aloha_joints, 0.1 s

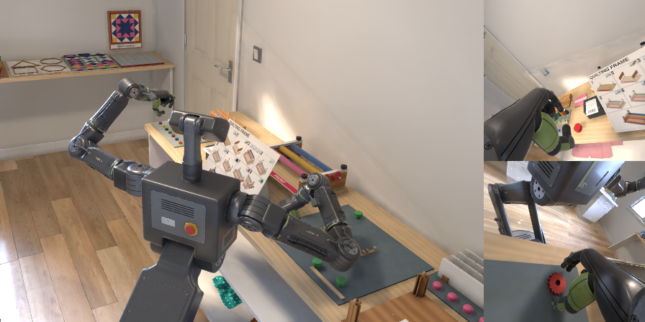R joints 30 63 -18 123 113 -99 -61, 291 -247 839, 0 0 -100, -40 92 0, 59, tips 15 10 125, 24 84 126, 6 84 125, -10 40 66, -21 39 60. L joints 88 79 -37 109 90 -79 16, 440 359 1136, 40 -12 -91, -88 24 -42, 16, tips 17 -26 107, 17 -69 108, 6 -44 74, -10 -40 66, -22 -39 60. Torso joints 279. Base. Camera -1182 -676 1857, 83 35 -44, 41 -91 6
[1.534, 1.380, -0.647, 1.903, 1.577, -1.373, 0.285, 0.16, 0.017, -0.026, 0.107, 0.017, -0.069, 0.108, 0.006, -0.044, 0.074, -0.010, -0.040, 0.066, -0.022, -0.039, 0.060, 0.527, 1.101, -0.315, 2.142, 1.970, -1.736, -1.070, 0.62, 0.015, 0.010, 0.125, 0.024, 0.084, 0.126, 0.006, 0.084, 0.125, -0.010, 0.040, 0.066, -0.021, 0.039, 0.060, 0.279, 0.000, 0.000, 0.000]

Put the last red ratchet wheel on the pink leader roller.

[1.534, 1.380, -0.647, 1.903, 1.577, -1.373, 0.285, 0.16, 0.017, -0.026, 0.107, 0.017, -0.069, 0.108, 0.006, -0.044, 0.074, -0.010, -0.040, 0.066, -0.021, -0.039, 0.059, 0.521, 1.094, -0.322, 2.142, 1.958, -1.735, -1.080, 0.62, 0.015, 0.009, 0.125, 0.024, 0.084, 0.126, 0.006, 0.084, 0.125, -0.010, 0.040, 0.065, -0.021, 0.039, 0.060, 0.279, 0.000, 0.000, 0.000]
